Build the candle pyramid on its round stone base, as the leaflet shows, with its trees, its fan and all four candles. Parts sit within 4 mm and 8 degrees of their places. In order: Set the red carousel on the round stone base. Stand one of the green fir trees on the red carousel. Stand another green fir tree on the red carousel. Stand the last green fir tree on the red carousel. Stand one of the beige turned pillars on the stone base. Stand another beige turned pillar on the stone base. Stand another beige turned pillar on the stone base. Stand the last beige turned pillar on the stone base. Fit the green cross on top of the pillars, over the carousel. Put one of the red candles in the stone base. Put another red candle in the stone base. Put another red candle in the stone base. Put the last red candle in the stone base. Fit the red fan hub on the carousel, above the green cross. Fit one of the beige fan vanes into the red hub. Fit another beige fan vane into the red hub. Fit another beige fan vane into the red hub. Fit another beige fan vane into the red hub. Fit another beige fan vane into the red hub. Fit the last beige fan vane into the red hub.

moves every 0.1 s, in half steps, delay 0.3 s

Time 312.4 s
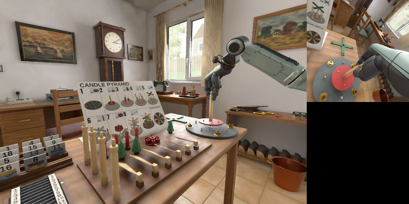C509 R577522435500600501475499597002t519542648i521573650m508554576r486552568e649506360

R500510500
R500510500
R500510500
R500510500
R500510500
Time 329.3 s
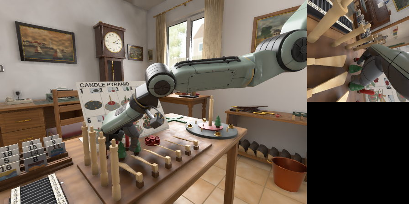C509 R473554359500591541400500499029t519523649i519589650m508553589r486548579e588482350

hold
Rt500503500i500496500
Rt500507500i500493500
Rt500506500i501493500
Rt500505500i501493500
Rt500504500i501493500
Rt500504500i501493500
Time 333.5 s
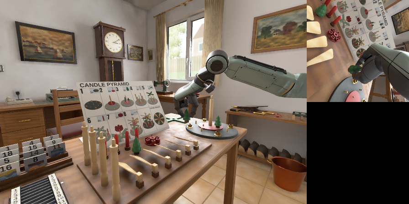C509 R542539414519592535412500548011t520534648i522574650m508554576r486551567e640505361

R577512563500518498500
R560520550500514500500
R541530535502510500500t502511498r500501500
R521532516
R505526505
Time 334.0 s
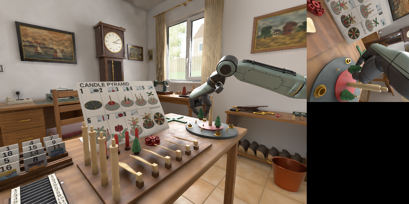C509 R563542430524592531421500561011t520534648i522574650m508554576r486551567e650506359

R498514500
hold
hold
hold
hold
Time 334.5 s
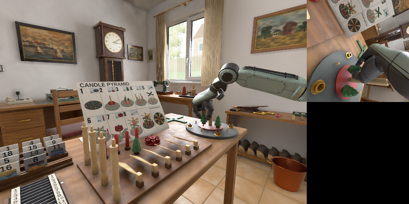C509 R566548433526591532422500563011t520534648i522574650m508554576r486552567e652506358

R500500502
R501502504498500500500
R499504504
R498506502
R500508500
R500510500
R500510500
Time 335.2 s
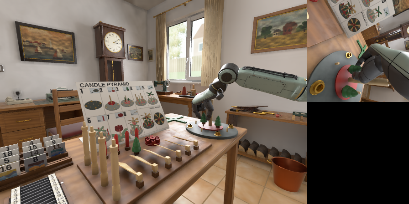C509 R566548433526592531422501563011t520534648i522574650m508554576r486552567e651506358

R500508500
R500508500
R500508500
hold
hold
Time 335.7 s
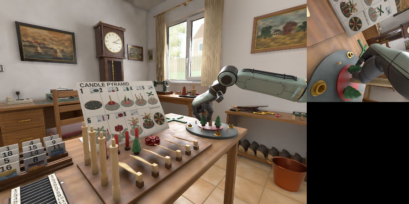C509 R566551433526592531422501563011t520534648i522574650m508554576r486552567e652506358

Rt502509498i501492498
R500502500t500503499i500497499
Rt500499500i500501500
hold
Rt500499500i500501500
hold
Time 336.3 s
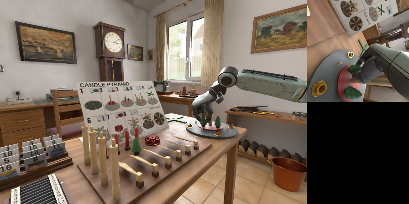C509 R566552433526592531422500563011t520534648i521574650m508554576r486552567e652506358

Rt501498500i500502500
Rt500494500i499508500m500500502r500499503
Rm500501505r500499506
Rt500497500i499505500m500498509r500499506
Rt500501500m500498509r500499506
Rt500502500m500498505r500499505
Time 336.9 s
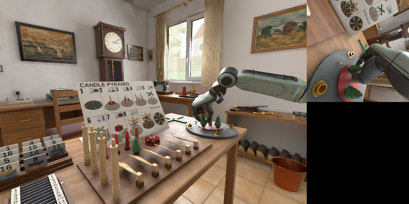C509 R566552433526592531422501563017t520530649i521578650m508554577r486552568e652506358

Rm500500503r500498505
Rm500500503
Rr500499502
R500498500t499499500i499502500
R500484500t499495500i499505500
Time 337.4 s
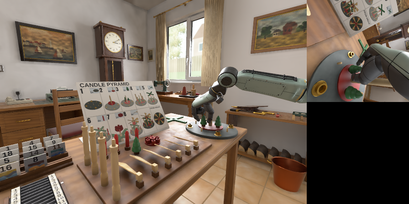C509 R566552433526592531422501563020t520528649i520583650m508552587r486549578e652506358

R500466500t500494500i500506500
R500450500i500504500
R497442496498502502500
R476452482495510505500
R452468462489518508500
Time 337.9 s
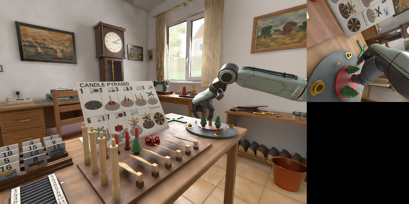C509 R566547433525592531422500563028t519524649i520589650m508552589r486548579e652506358

R434484449486524511500
R427496444486528513500
R427502442486528515500
R428504440487528517500
R428504440487528517500
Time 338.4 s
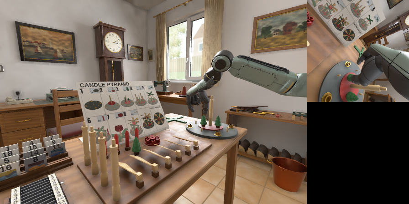C509 R554538424522596520432500574029t520522648i520589650m508552589r486548579e643506361

R428504442487528519500
R427506442489528520500
R428506440491528518500
R428504440491528520500
R428504440492528522500
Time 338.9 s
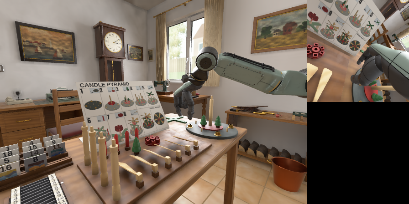C509 R531539406507600504457500590029t520522648i520589650m508552589r486548579e626502362

R430506440493528519500
R430506438495528519500
R430506438496528521500
R430506438498528521500
R430504438498528521500
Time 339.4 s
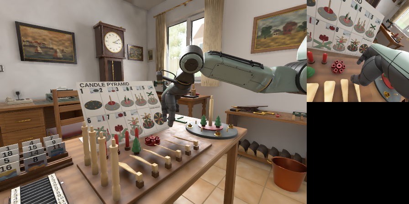C509 R512541391491600498481500598029t520522648i520589650m508552589r486548579e614499359

R432504441500526520500
R442504448501522518500
R452504458501518516500
R466502472500514510500
R483500483499508506500
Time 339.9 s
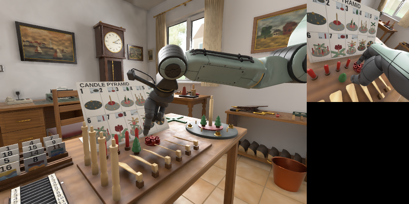C509 R492542374473596502507499600029t520522648i520589650m508552589r486548579e597490352

R492500491
hold
R500500502500500500500
hold
R500500500
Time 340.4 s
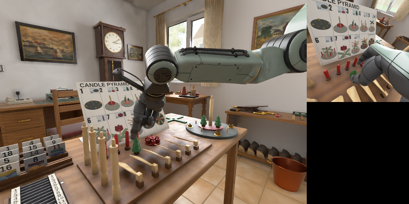C509 R485543368466594505516500599029t520522648i520589650m508552589r486548579e589483347

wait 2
R500516500t500504500i500496500
R500534500t500506500i500494500
R500546502i500494500
R500546500t499504500i500494500
R502536500t500503500i501494500
R502522500t500503500i501494500
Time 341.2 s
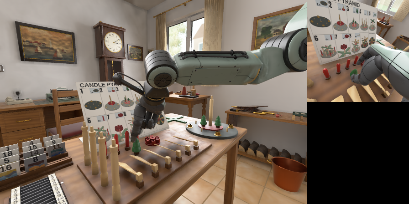C509 R485548369466594506516500599023t520527649i520585650m508552589r486548579e588482347

R500510500t500504500i500494500
R500502500t500504500i500494500
Rt500504500i501494500
Rt500501500i500497499
Rt500505499i501493498m500501498r500500499
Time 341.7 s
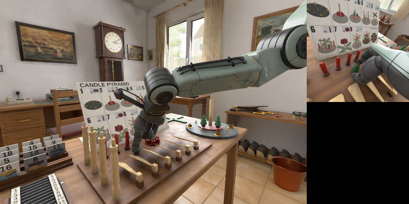C509 R485555369466594506516500599014t520531649i521577651m508552589r486548579e586481347

Rt501510497i502490496m500499496r500500496
Rt501512497i502489497m500500496
Rt501513497i501488497m500500496r500500496
R500498500m500500496r500500497
R500482500m500500496r500500497
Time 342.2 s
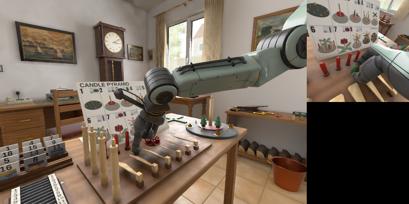C509 R485555369466594506516500599011t519532649i521574650m508552587r486548578e586481347

R502466502i502488496m500500496r500501497
R512456510500498500500
R522450520500494500500t502512497m500500496r500501497
R536456532500490500500
R548464540500488500500m500501497r500501497
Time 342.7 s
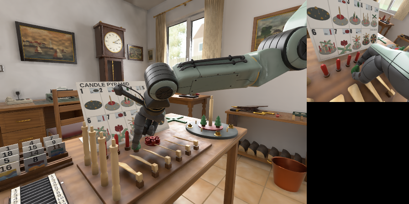C509 R486550369466594505515500599011t519533648i521573650m508552580r486549572e590484348

R555470545500486500500
R560470552500484500500
R567468557500482500500m500501499r500501499
R572466562500482500500
R575466564502480500500
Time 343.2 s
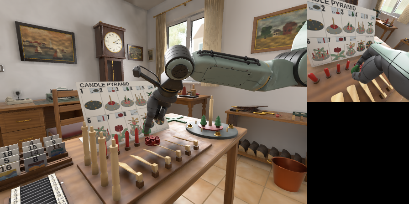C509 R498539378466594501504500600011t519533648i521573650m509553576r486550568e608496354

R575466564502480500500
R575466564500480500500
R575466566500480500500
R575464566500480500500
R575464564500480500500
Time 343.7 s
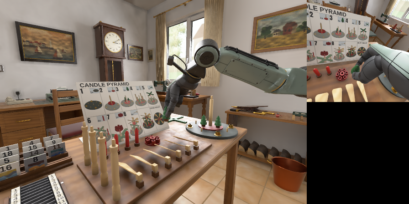C509 R516530393466594496488500599011t519533648i521573650m509554575r486551567e626502359

R575464564502480500500
R575466564502482500500
R575466564500482500500
R575466564500480500500
R572466562502480500500
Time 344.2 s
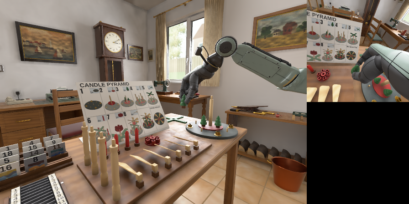C509 R537520411467594489468500595011t519533648i521573650m509554575r486551567e642506361

R570466562502482498500
R570466562500482498500
R572474562500480500500
R575484564500480500500
R568510559500482498500t503512498i502489497
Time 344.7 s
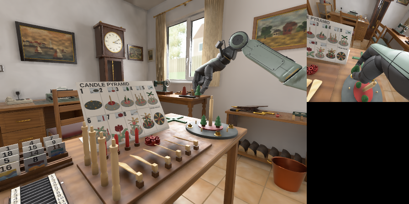C509 R558511428469594483451500587011t519533648i521573650m509554575r486551567e646506363

R558546550502484498500
R541576535502490500500
R521594516500496500500
R507602505500498498500
R500604500
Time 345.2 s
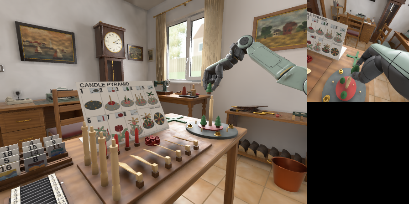C509 R578514444473594478436499577011t520533649i521574650m509554575r486551567e648506368

R500596498
R500580498
R500558498
R498538498
R500520500
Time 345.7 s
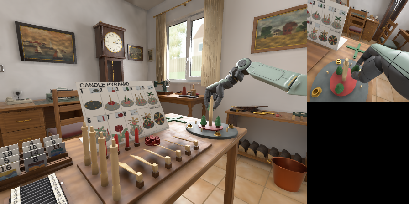C509 R580538446474594477434500575011t521534649i521574651m509554575r486551567e651506362

R500508500
hold
hold
hold
hold
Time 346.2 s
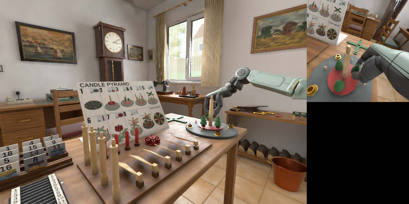C509 R580548446474594477434500576011t521533649i521574651m509554575r486551567e652506360

R500502500
R500506502
R500510502
R500510502
R500510500
R500512498
R500512498
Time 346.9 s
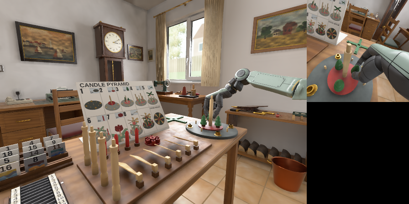C509 R580549446474594477435500576011t521533649i521574651m509554575r486551567e652506360

R500508500
R500506500
hold
R500502500
hold
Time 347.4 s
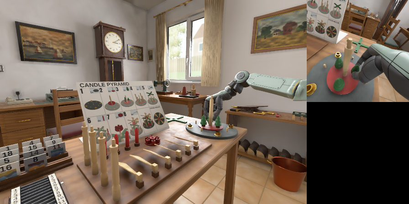C509 R580552446474594477434500576011t521534649i521574651m509554575r486551567e652506360

hold
Rt501507498i501493498
Rt500501500i500499500
Rt500499500i500501500
hold
Rt500499500i500501500
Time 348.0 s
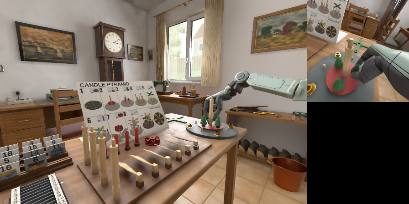C509 R580552446474594477435500576011t521533649i521574651m509554575r486551567e652506360

Rt500499500
Rt500496500i499504500
Rt500493500i499510499m500499506r500498505
Rt499495500i498508499m500499507r500497507
Rt499499500i499504500m499500507r500498509
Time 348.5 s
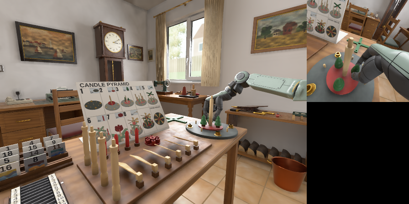C509 R580552446474594477435500576016t521531649i521577651m509554575r486551567e652506360

Rt499502500m499500507r500499507
Ri500499500m500499506r500500505
Rt500502500
Rm500500503
hold
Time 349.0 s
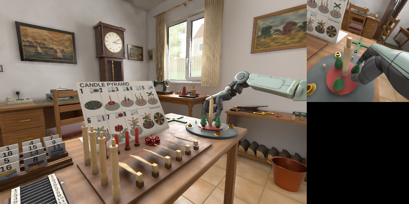C509 R580552446474594477435500576022t520527649i520585650m508552587r486548578e652506360

hold
R500480500t500499500
R500460500
R500444500
R500434500
R500416500
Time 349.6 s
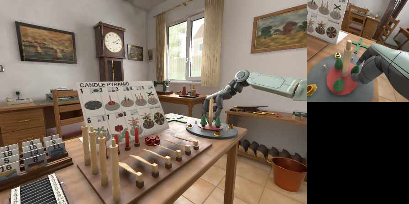C509 R580548446474594478435500576021t520528649i520584650m508552589r486548579e652506360

R498402500
R498396498
R492396491500498500500
R477406472500494498500
R460424450501490496500
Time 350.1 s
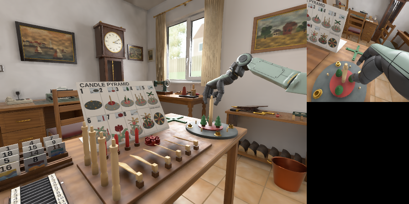C509 R580527446474594478435500576022t520528649i520584650m508552589r486549579e650506364

R445452433503486495500
R435478422503482495500
R432498415504482497500
R432508415504482497500
R434512414504482497500
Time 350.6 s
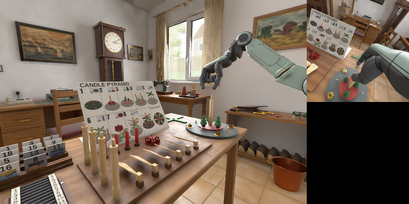C509 R568507431480596478428500569022t520528649i520584650m508552589r486549579e645505369

R434514416504484497500
R434514416504484497500
R432512415506482497500
R432512415506482499500
R434514416504482499500
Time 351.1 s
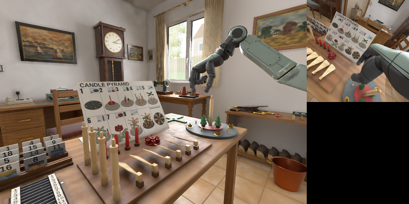C509 R550510408487597480418500557022t520528649i520584650m508552589r486549579e642505365

R434512416504484497500
R434512414506484497500
R432512415506482499500
R434514416504482499500
R434512416504484499500
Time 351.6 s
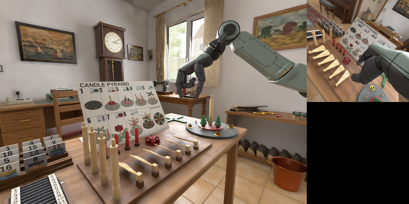C509 R531514385493599484409501542022t520528649i520584650m508552589r486549579e633504363

R434512416506484501500
R434512414506484501500
R434512416506484499500
R434512416506482499500
R434514416504482501500
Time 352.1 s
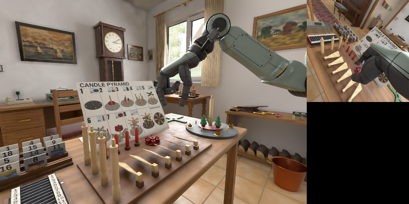C509 R515517364497599489404500529022t520528649i520584650m508552589r486549579e623502360

R434514416504484501500
R434512416506484501500
R434510416506484501500
R437512420506484501500
R445510433504486501500
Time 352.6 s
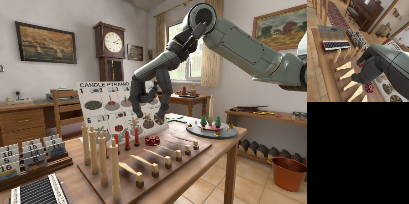C509 R496521341500600495401500513022t520528649i520584650m508552589r486549579e608496354

R455508445502488502500
R469506463502492502500
R482504479500496502500
R491500494
hold
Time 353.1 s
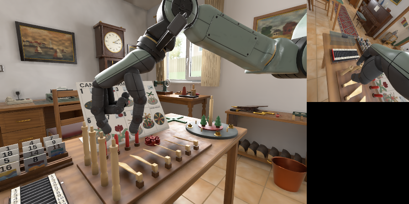C509 R481523322501600500400501500022t520528649i520584650m508552589r486549579e594486345

R500500502500500502500
hold
hold
hold
R500516502t500505500i500496500
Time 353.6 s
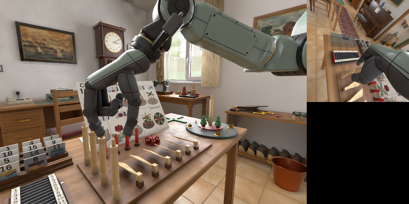C509 R479524320500600500400500499022t520528649i520584650m508552589r486549579e592485344

R498536502t500506500i501494500
R500550500t500506500i501494500
R500552500t500506500i501494500
R500540500t500505500i500494500
R500524500t499505500i500494500
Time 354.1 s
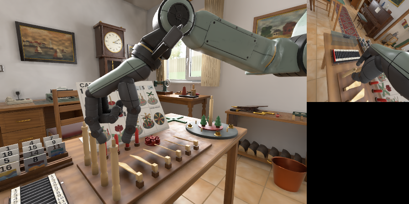C509 R479530321500600500400500499014t520533649i521579650m508552589r486549579e593485344

R500510500t500505500i501494500
Rt500505500i501494500
Rt500502499i500498499
Rt501508497i501493497m500500499r500500499
Rt501514495i502486495m500500496r500500496
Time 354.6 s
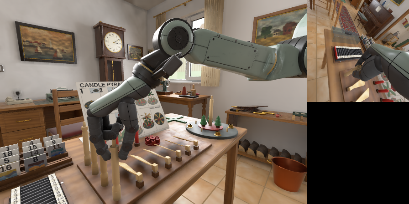C509 R479537320500600500400500499004t519539649i521572651m508552589r486549579e593486344

Rt502518494i503482494
Rm500500496r500500496
Rm500500496r500500497
R500496500m500500496r500500497
R500482500m500500496r500501497
R502466502
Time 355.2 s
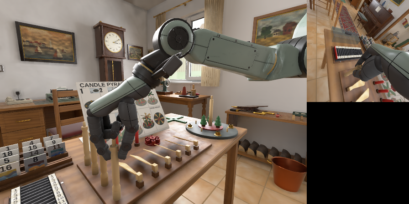C509 R479537320500600500400500499001t519541648i521570650m508553585r486549574e593486344

R502452502m500500496r500501497
R510448508
R536458532m500500497r500501497
R564478560m500501498
R578492571
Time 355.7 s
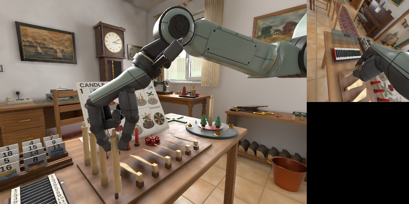C509 R479530321499600500400499499001t519541648i521570650m508553580r486550571e593486344

R583496574
R582500572
R580502573
R580502573
R581500575
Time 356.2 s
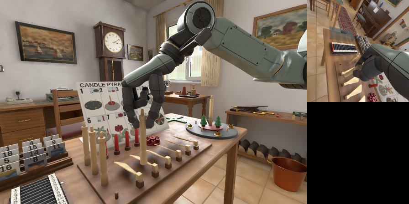C509 R496524335499600500400499499002t519541648i521570650m508554576r486551568e607495351

R581500575
R582500572
R582502572
R580502573
R581500575
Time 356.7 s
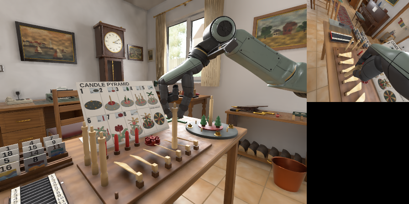C509 R520523357499600500400499499002t519541648i521570650m508554576r486551568e631504359

R581500575
R580502573
R580502573
R580500573
R580500573
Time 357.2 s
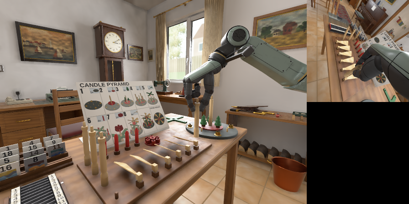C509 R540523375499600500400499499002t519541648i521570650m508554576r486551568e645506359

R581500575
R581502575
R578502573
R578502571
R576502572
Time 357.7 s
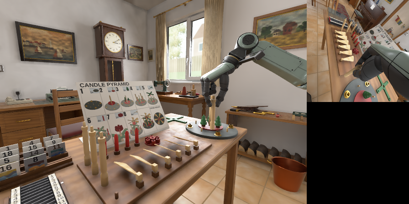C509 R565523396499600500400499499002t519541648i521570650m508554576r486551568e656506355

R576506570
R561518558
R542528541
R522530520
R507526507
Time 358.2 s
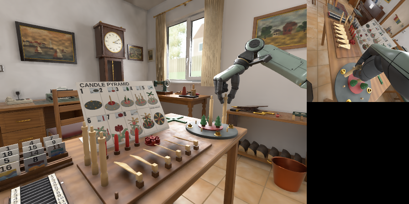C509 R584523413499600500400499499002t519541648i521570650m508554576r486551568e655506354

R502516500
hold
R500500500
hold
hold
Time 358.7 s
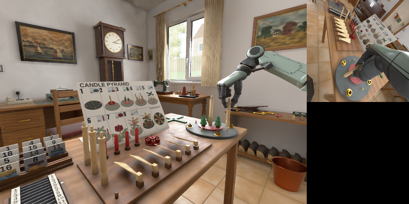C509 R590530419500600500400500499002t519541648i521570650m508554576r486551568e655506353

R500502500
R502506502
R502510502498500502500
R500510502
R500510500500500500500
R500510500
R500512500
